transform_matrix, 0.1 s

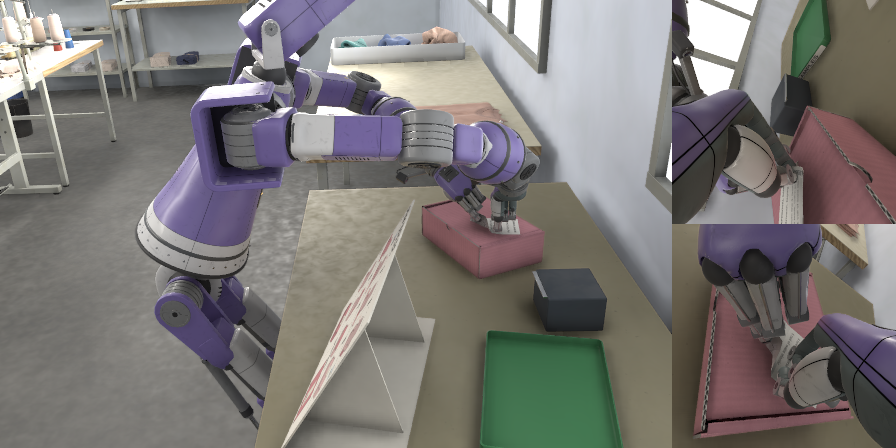R 566 14 883, -1 -10 -99, 11 99 -10, 0, tips 22 59 110, 21 42 64, 6 40 64, -10 38 59. L 522 45 912, 60 -5 -80, -19 96 -21, 0, tips 14 -38 123, 18 -46 124, 6 -45 62, -10 -44 55. Base. Camera 246 -1370 1579, -3 90 -43, 100 1 -5
right matrix: -0.994 0.106 -0.012 0.566 0.106 0.989 -0.103 0.014 0.001 -0.104 -0.995 0.883; gripper: 0.000; thumb: 0.022 0.059 0.110; index: 0.021 0.042 0.064; middle: 0.006 0.040 0.064; ring: -0.010 0.038 0.059
left matrix: -0.779 -0.190 0.598 0.522 -0.275 0.960 -0.053 0.045 -0.564 -0.206 -0.800 0.912; gripper: 0.000; thumb: 0.014 -0.038 0.123; index: 0.018 -0.046 0.124; middle: 0.006 -0.045 0.062; ring: -0.010 -0.044 0.055
base: 0.000 0.000 0.000

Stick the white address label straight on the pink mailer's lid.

right matrix: -0.995 0.102 -0.011 0.569 0.102 0.988 -0.112 0.010 0.000 -0.112 -0.994 0.887; thumb: 0.020 0.053 0.112; middle: 0.006 0.039 0.065
left matrix: -0.777 -0.191 0.600 0.523 -0.276 0.960 -0.051 0.046 -0.566 -0.205 -0.799 0.913; thumb: 0.025 -0.069 0.107; index: 0.023 -0.021 0.110; ring: -0.010 -0.043 0.056
